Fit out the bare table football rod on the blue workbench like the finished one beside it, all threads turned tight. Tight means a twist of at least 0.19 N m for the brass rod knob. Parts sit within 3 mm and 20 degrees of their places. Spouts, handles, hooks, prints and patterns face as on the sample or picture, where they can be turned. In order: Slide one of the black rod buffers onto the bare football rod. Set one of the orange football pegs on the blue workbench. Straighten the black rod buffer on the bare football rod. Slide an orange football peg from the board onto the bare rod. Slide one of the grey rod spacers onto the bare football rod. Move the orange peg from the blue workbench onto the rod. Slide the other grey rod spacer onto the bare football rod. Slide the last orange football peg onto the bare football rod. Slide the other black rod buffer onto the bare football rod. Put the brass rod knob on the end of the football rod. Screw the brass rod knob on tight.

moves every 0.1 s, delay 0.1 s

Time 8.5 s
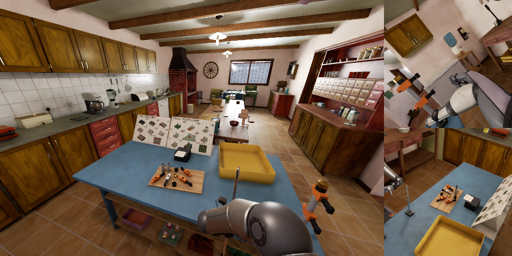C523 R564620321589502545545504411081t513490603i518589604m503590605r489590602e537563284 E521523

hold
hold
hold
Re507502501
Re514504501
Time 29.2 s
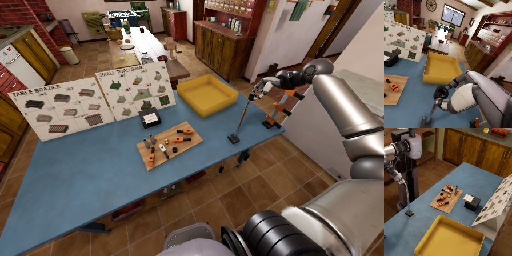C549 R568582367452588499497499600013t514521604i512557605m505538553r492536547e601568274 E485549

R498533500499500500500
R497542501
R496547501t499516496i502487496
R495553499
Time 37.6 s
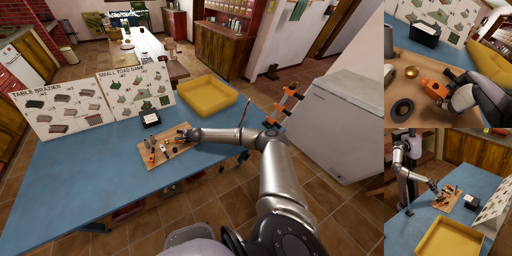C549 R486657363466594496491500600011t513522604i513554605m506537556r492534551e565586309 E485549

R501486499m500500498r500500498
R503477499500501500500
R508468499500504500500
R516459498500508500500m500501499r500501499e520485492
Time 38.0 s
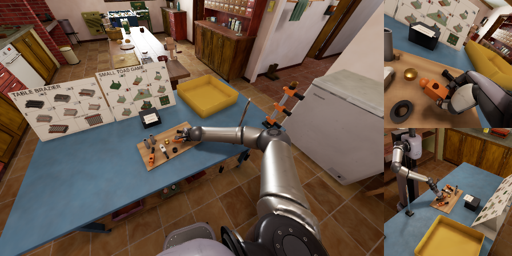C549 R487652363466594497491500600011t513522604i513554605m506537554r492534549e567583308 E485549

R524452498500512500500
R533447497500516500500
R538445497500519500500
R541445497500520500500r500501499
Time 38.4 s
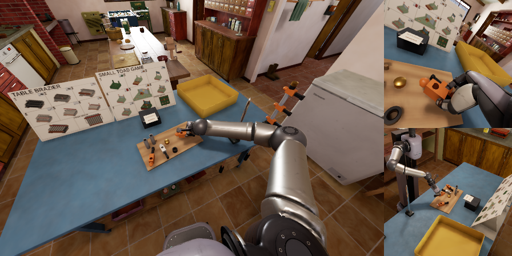C549 R495636363465594502505500600011t513522604i513554605m506538553r492535548e576576304 E485549

R542445497500521499500
R543445497500521499500
R543445497500521500500
R543444497500521500500
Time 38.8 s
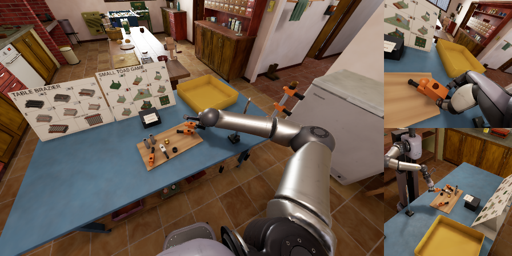C549 R509619363467594510529500596011t513522604i513554605m506538553r492536547e584570297 E485549

R543444497500521500500e516489483
R542445497500521499500
R542445497500521499500
R542445498500521500500
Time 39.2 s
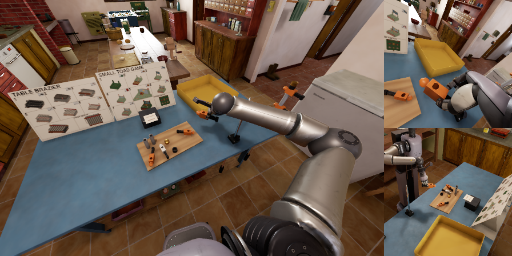C549 R524600363470594518551500586011t513522604i513554605m506538553r492536547e589566292 E485549

R543445498500521500500
R543448497499521500500
R544454497499521500500
R546463497500520500500
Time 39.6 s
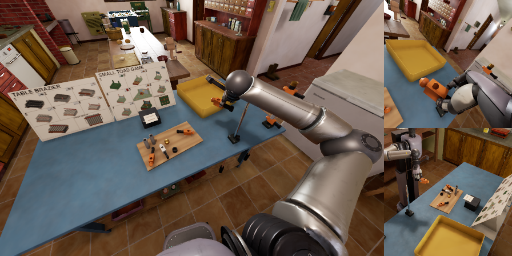C549 R538583362475594524570500572011t513522604i513554605m506538553r492536547e591562289 E485549

R549474498500519499500
R553485498500519499500
R552494498500517499500
R548499498500516500500
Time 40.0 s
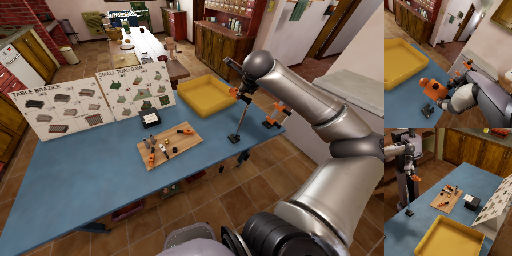C549 R555575362481594528584500555011t513522604i513554605m506538553r492536547e594562285 E485549

R539501498500513500500
R529501498500509500500
R518501499500506499500
R509500499
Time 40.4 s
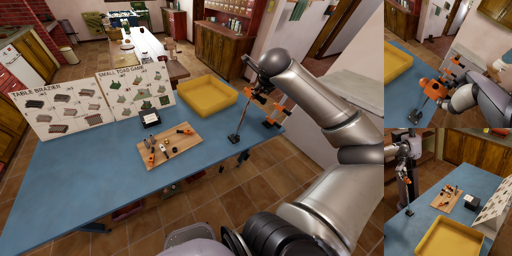C549 R568575362485594531590501543011t513522604i513554605m506538553r492536547e596563282 E485549

hold
hold
hold
hold
hold
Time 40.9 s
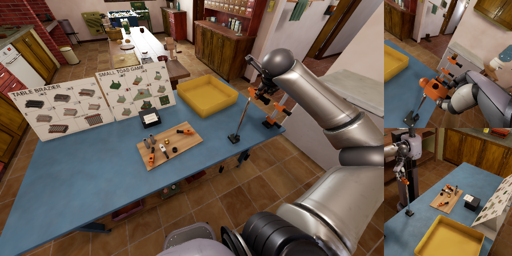C549 R570575362486594531591500541011t513522604i513554605m506538553r492536547e596563282 E485549

hold
R498499500
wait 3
R500501499
R500503499
R501507499
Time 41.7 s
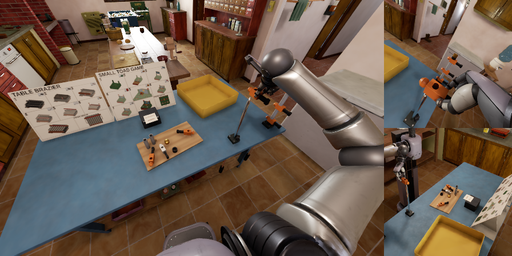C549 R570576362486594531591500541011t513522604i513554605m506538553r492536547e596563282 E485549

R501511499
R500516499
R500519499
R499523499
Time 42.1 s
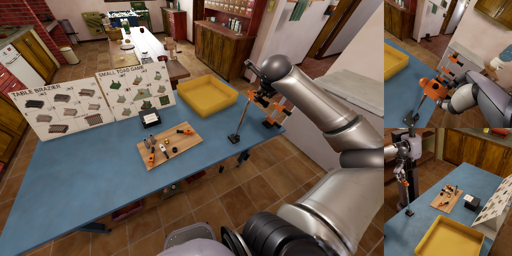C549 R570580362486594531591500541011t513522604i513554605m506538553r492536547e597565280 E485549

R499527499
R499535499
R499542500
R499550500
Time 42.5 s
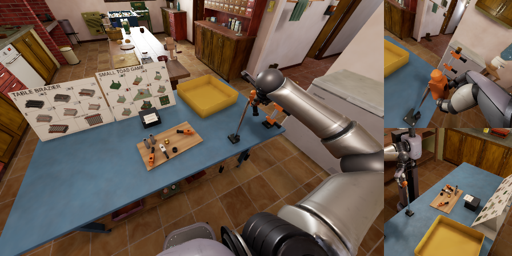C549 R571591362486594531591500541011t513522604i513554605m506538553r492536547e599568279 E485549

R499555500
R499557500
R499558500
R499558500
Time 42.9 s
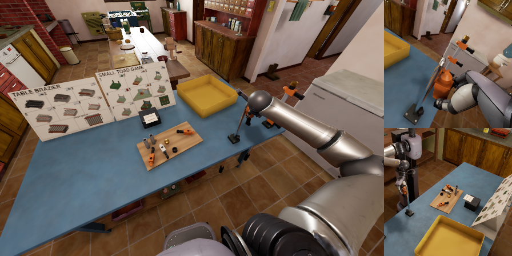C549 R570610362486594531591500541011t513522604i513554605m506538553r492536547e600571277 E485549

R499558499
R499558499
R499558500
R499557500
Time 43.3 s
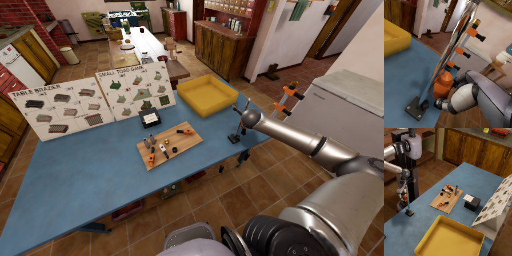C549 R570629362486594531591500541011t513522604i513554605m506538553r492536547e599574278 E485549

R499554500
R499547499
R499537499t502512497r500501500
R499525499
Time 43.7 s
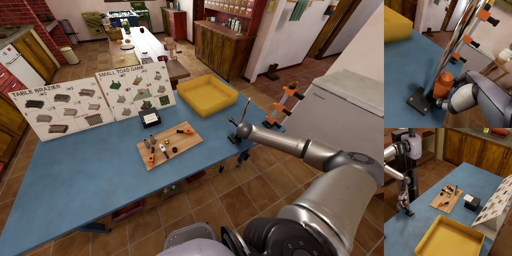C549 R571646362486594531591500541011t513522604i513554605m506538553r492536547e597576282 E485549

R499514500
R499506500
hold
hold
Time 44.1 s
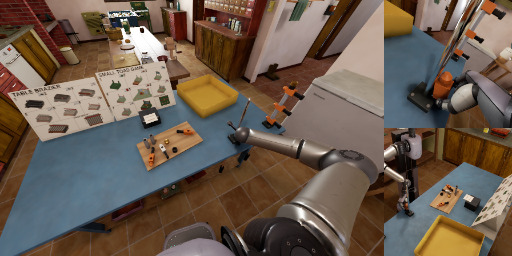C549 R570649362486594531591500541011t513522604i513554605m506538553r492537547e596576284 E485549

R499500500
hold
hold
Re501506496
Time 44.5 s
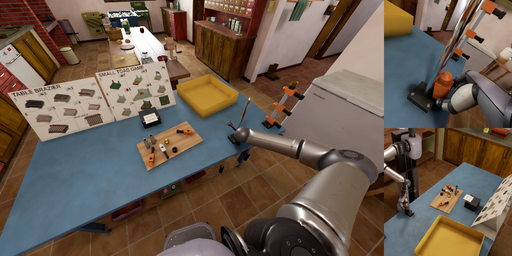C549 R571649362486594531591500541011t513522604i513554605m506538553r492537547e596576284 E485549

hold
hold
R499496499
R499492497
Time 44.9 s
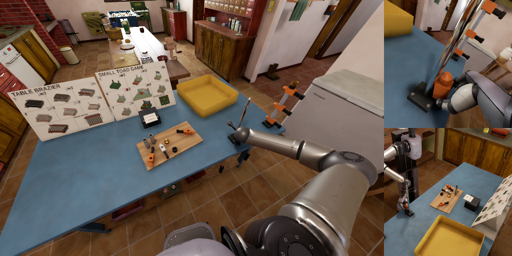C549 R570649362486594531591500541011t513522604i513554605m506538553r492537547e596577283 E485549

R498486495
R495482493499500499500
R485482491496500498500
R474486489493500497500
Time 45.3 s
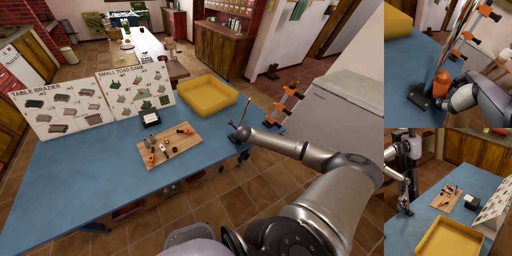C549 R569644360487594530591500541011t513522604i513554605m506538553r492537547e597576281 E485549

R462492488490500496500
R454497488487500494500
R452502490485500493500
R454506492484500493500
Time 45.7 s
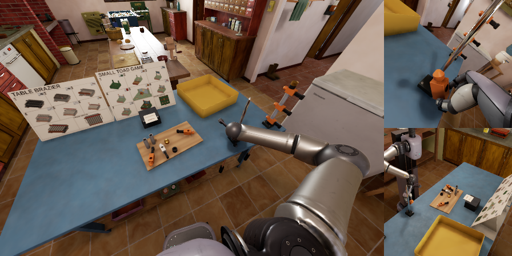C549 R556643356492598518591500541011t513522604i513554605m506538553r492537547e591575290 E485549

R460511496484500493500
R466515499485500493500
R473516501487500494500e468510524
R480515503491500496500e476513517
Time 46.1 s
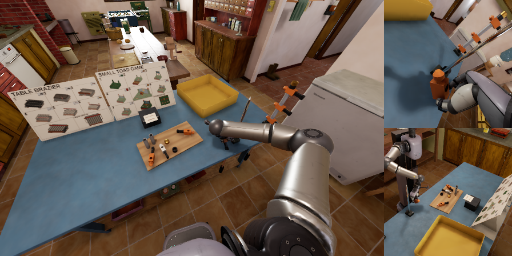C549 R545647354500600500591500541011t513522604i513554605m506538553r492537547e579575301 E485549

R487513504496500499500e485511510
R492511506501500501500
R494510507504500502500
R495509508506500502500
